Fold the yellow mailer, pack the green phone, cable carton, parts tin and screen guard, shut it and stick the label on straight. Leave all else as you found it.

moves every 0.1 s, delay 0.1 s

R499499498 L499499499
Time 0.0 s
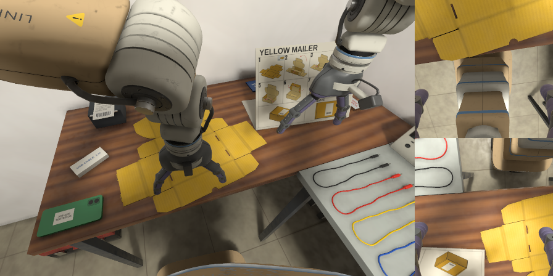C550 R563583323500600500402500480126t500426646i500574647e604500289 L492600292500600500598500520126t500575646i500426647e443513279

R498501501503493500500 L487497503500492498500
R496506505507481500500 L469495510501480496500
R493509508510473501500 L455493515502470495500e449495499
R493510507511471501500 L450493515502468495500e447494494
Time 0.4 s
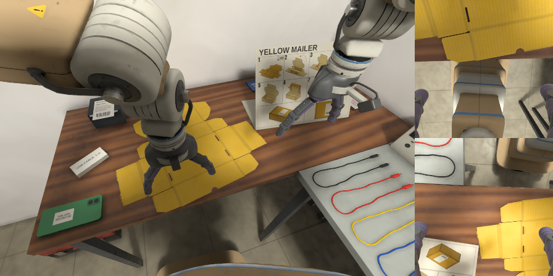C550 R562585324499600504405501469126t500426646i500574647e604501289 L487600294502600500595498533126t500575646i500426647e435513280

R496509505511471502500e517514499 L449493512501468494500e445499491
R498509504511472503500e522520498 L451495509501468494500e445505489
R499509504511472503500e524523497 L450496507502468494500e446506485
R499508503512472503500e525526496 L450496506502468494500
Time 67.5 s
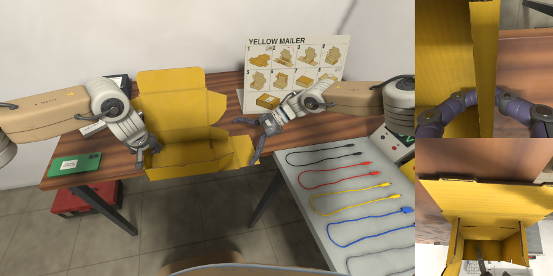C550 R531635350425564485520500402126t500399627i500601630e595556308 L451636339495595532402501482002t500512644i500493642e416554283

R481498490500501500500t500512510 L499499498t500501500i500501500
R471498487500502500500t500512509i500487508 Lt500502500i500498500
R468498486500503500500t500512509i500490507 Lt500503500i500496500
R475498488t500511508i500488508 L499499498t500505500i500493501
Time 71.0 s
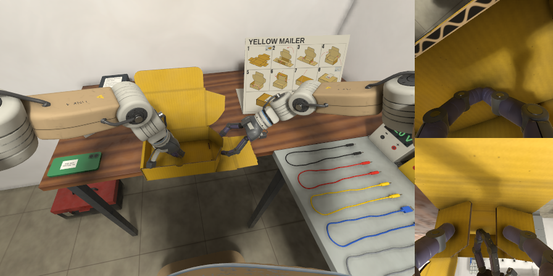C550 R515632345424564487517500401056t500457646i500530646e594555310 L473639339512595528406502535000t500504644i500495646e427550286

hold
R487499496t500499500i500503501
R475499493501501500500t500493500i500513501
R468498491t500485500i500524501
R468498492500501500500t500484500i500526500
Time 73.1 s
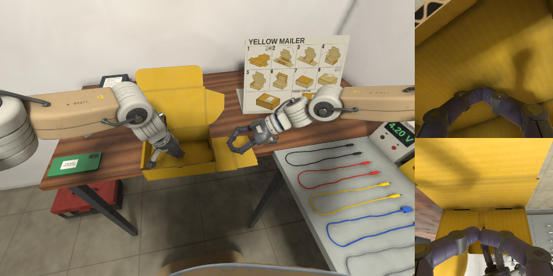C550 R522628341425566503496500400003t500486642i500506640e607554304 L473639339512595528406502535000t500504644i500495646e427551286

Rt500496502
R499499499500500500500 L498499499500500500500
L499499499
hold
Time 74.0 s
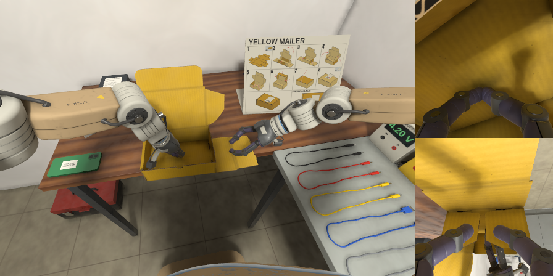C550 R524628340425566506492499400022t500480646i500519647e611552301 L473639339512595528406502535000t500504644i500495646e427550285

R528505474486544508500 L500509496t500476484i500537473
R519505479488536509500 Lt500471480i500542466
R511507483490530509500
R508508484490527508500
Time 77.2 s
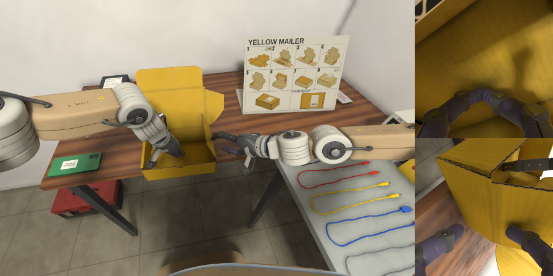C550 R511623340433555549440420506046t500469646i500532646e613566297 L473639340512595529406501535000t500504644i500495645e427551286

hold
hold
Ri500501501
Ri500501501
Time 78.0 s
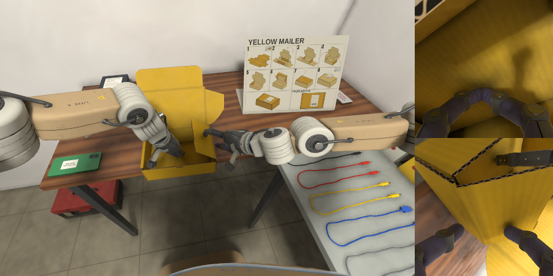C550 R506622342442559556432427507045t500469646i500531647e604565303 L473639340512595529406501535000t500504644i500495645e427551286

R490503502508499480500i500500501
R492504501508499479500
R493504501508498478500
R495506501507498478500i500499500e452496511
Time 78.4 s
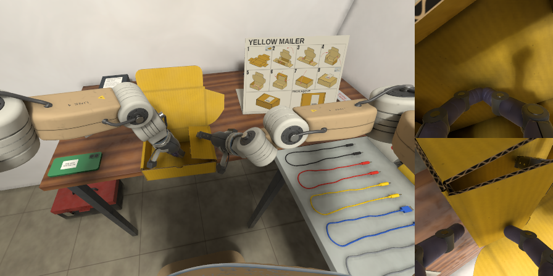C550 R503624344458565563415447498046t500469646i500532648e590563309 L473639340512595529406502535000t500504644i500495645e427551286

R495507502505497477500e449497508
R496509502504497478500e452499504
R497511501504497479500t500505500i500493499
R500512501504498482500i500498499
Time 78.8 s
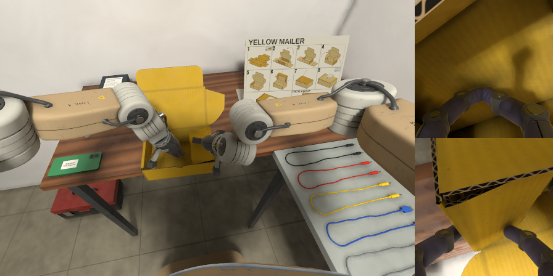C550 R501627344474570567404474491045t500469646i500531647e572562313 L473639340512595529406502535000t500504644i500495645e428551286

R501514500503498484500t500501500
R502517500503497485500t500504499i500491498
R503518500502497487500
R504515500501498490500t500504499i500490498
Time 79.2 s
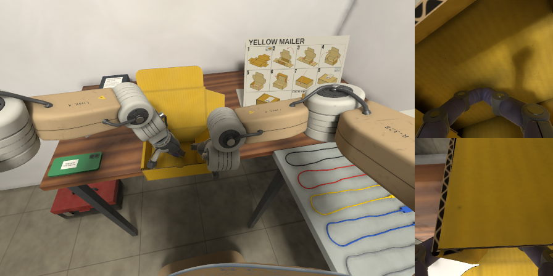C550 R502633345487571569401495486037t500473646i500527646e560563311 L473639340513595529406502535000t500504644i500495645e428551286

R504511500501499493500t500504499i500492499
R504506500t500505499i500492499
R503503500t500505499i500492498
R503501499499500503500t500506499i500491498
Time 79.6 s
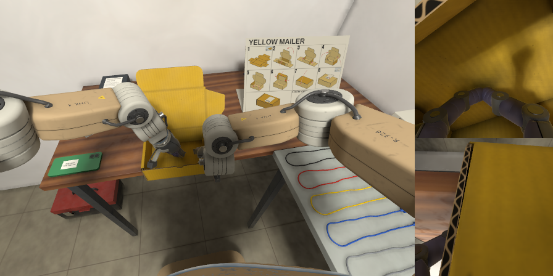C550 R503637345491571570401503485025t500478644i500520645e557565310 L473639340513595529406502535000t500504644i500495645e428551286

R503500499t500506499i500489497
Rt500506499i500488497
R502500499500500500500i500485496
Rt500507498i500484495
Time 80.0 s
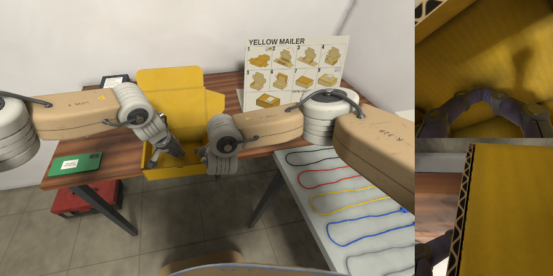C550 R503637346489571570401500484022t500481644i500520645e559565311 L473639340513595529406502535000t500504644i500495645e428551286

Rt500508497i500483494
R500499499t500510497i500482494 L500499499500500500500
Rt500511496i500481493
Ri500480493
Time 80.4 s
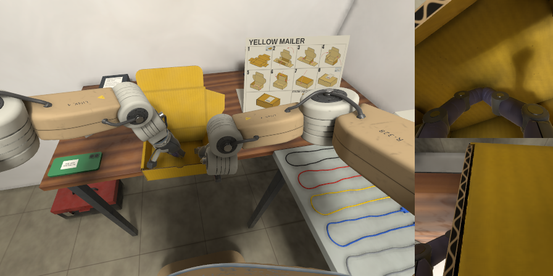C550 R503637345489571570401500485020t500481645i500518645e559565310 L473639339513595529407502535000t500504644i500495646e428551286

Rt500513495i500480492
Rt500514495i500479492
R502499498500500502500i500477491e507503503 L500501498t500472481i500541467
R505498499499500509500t500515494i500476490e525501505 L500506496499500501500t500477485i500535475
R508498499498500515500e541496506 L500510495t500473482i500539469
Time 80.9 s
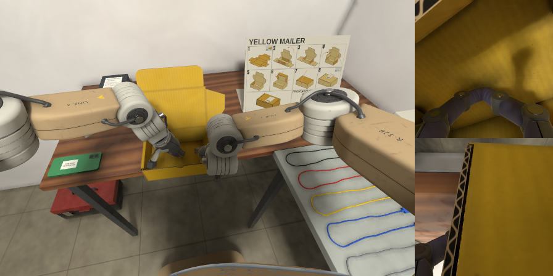C550 R504636345488571570401499485020t500481645i500518645e560565310 L474639339513595529406502535000t500504644i500495645e427550286

R509497500498500516500t500516493i500473487e542491503 L500510495t500471480i500542466
R508497500498500513500i500471486e534490502
R505496499499500508500t500514494i500468484 Li500542467
R503495499500500505500t500514494i500469484 L499510495
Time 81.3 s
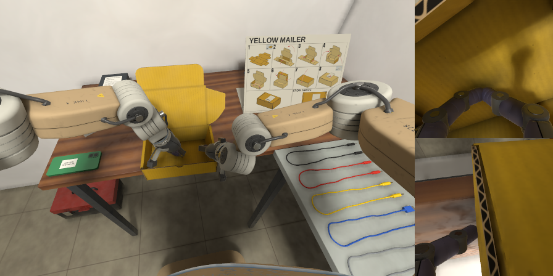C550 R505635345475569568403480485011t500488643i500515645e574562312 L474638339512595529406501535000t500504644i500495645e427550286

R501496499500500504500t500515494i500475487
R501495499500500503500t500516493i500474486
R501495499500500503500t500517492i500472484
R500496499500500501500t500519491i500469482
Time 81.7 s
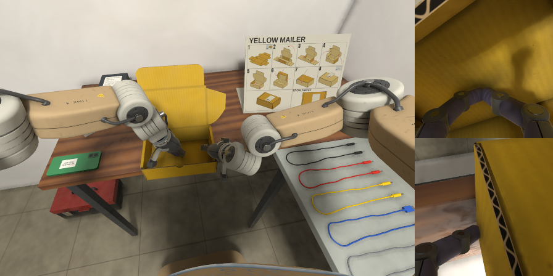C550 R506635345472568567404475485004t500490643i500510644e577561312 L474638339512595529406501535000t500504644i500495645e427550286

R499498500502500496500t500520490i500468480
R499500500504500491500t500520489i500467479
R498501501506501488500t500521489i500466478
R498503501506501487500t500521488i500465477
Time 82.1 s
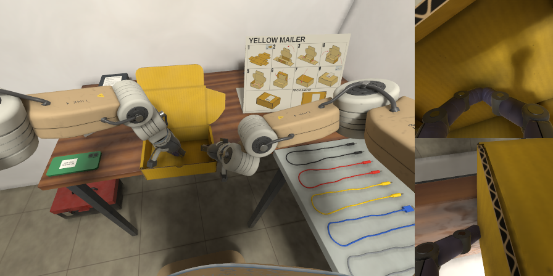C550 R506635345475568569403480484003t500490643i500510645e574563312 L473638339512595529406501535000t500504644i500495645e427550286

R498505502505501487500t500522488i500464476
R499506502505501487500
R499507502505501486500t500524486i500464476
R499508503504501488500i500463475e472508492
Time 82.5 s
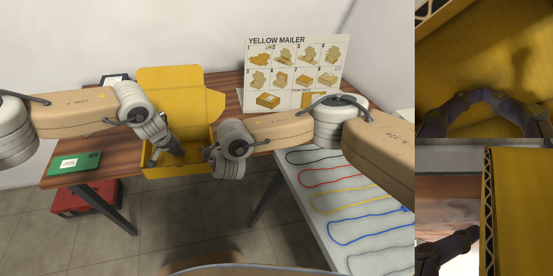C550 R505636346487566574401499484002t500490643i500509644e563569311 L473638340512595530406501535000t500504644i500495645e428550287

R499508503503501492500t500525485i500462474
hold
hold
hold
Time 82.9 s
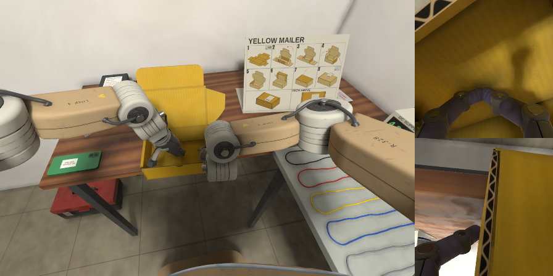C550 R505636346492565576402509482002t500490643i500509644e558570310 L473638340512595530406501535000t500504644i500495645e427551287

R500503501501501499500 L499492496498500500500
R500499499500500500500 L499475496
R501498499 L500458500i500543466
R501498498 L500453498t500471481
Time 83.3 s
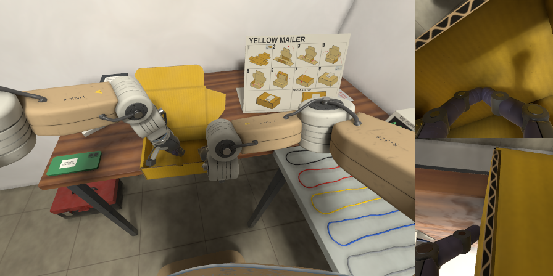C550 R505635346491566574402508481002t500490643i500509644e559569309 L473634339512595528406501535000t500504644i500495646e427548286

R499499503 L501453496
R498499511 L501457497
R497499516501499500500 L500472499
R497499518501498500500 L499488500t500471480
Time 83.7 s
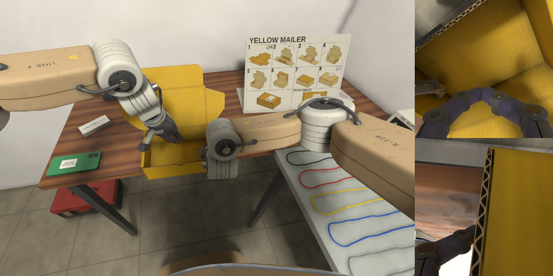C550 R505635348492566575402508482002t500490643i500509644e559569309 L474616338512595528406502535000t500504644i500494646e425537286

R497499517501498500500 L500498499t500474482i500540469
R497498518 Lt500480487i500533477
R497498517501498500500 Lt500486491i500525484
R497499516 Lt500492495i500516491
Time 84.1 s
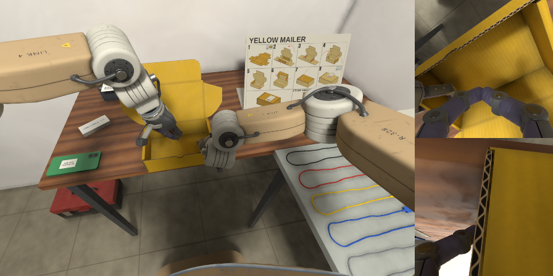C550 R504635355490566575402508480002t500490643i500509644e560564311 L474613338512595528406502535000t500504644i500494646e425535285

R497498516 Lt500499498i500506497
R497498516501499500500 Lt500501499i500501499
R497499517501498500500
R497499516t500520489i500469482
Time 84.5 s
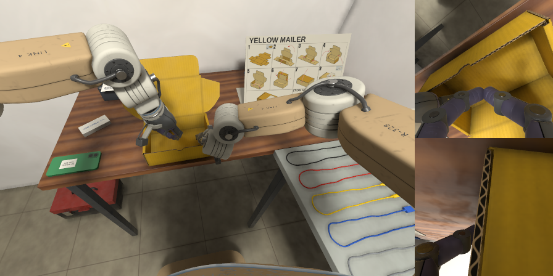C550 R502635362489565575403508479002t500490644i500509644e560561311 L474613338512595528406502535000t500507644i500494646e425535285

R498498509t500507497i500489495 Lt500499500
Rt500499500i500501500 Lt500504501i500498501
R500497499t500497500i500503500 Lt500503501i500498502
R500495498t500497500i500503500
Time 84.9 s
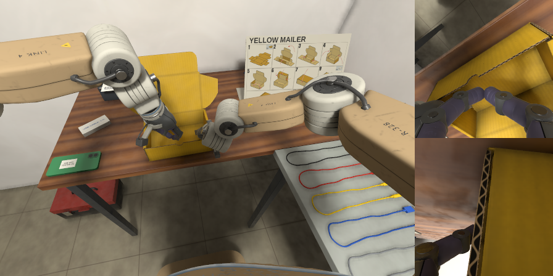C550 R501635367488565575403508477005t500489644i500510644e559560311 L474613338512595528406502535000t500508645i500493646e425535285

R500486498e499491502 Li500500501
R500476499 Li500502500
R500470499i500501500 Lt500499501
R500469499t500498501i500503501 Lt500497498i500509495
